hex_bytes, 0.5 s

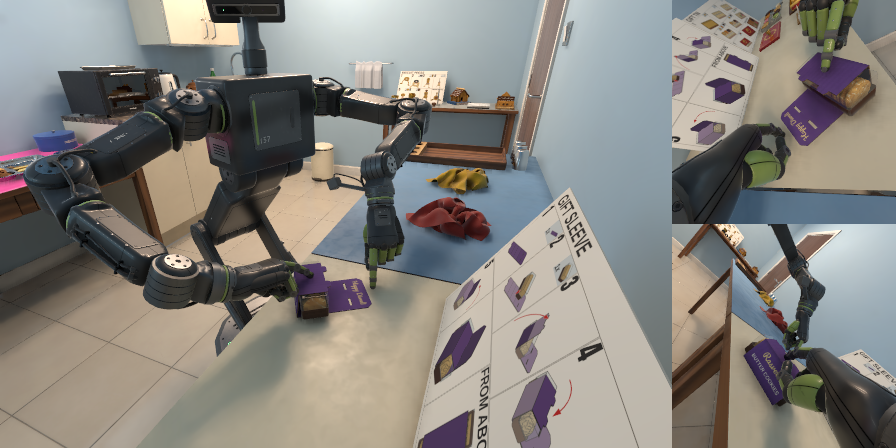R -94 420 510, 47 87 13, 66 -45 60, 0, tips 33 78 94, 28 113 120, 5 40 64, -10 37 59, -22 37 55. L 82 432 649, 0 100 10, -5 -10 99, 0, tips 33 -78 95, 29 -110 121, 6 -40 64, -10 -38 59, -22 -38 55. Base. Camera 1232, -1 45 89, 100 2 0

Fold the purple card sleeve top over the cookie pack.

8097F1800800800800FFF8008008008077D18148008008008008008008008008008017FC856800800800FFF800800800800800800800800800800800800800800800800800800
